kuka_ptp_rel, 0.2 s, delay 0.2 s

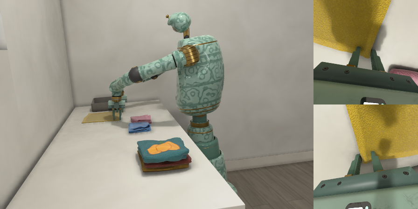R joints 67 20 -70 61 88 -96 -33, 587 -170 814, 7 -1 -100, 98 18 7, 29. L joints 82 6 -102 58 -123 81 -47, 557 45 815, 6 1 -100, -98 -18 -6, 30. Torso joints 332. Base. Camera 102 1774 1282, 10 -97 -22, -99 -9 -6

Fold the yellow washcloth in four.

R: PTP_REL {A1 0.10, A2 -0.26, A3 0.09, A4 -0.55, A5 -0.38, A6 0.47, A7 -0.44}
R: GRIP(20.7)
L: PTP_REL {A1 -0.06, A2 -0.40, A3 0.15, A4 -1.26, A5 0.52, A6 0.13, A7 -1.04}
L: GRIP(20.9)
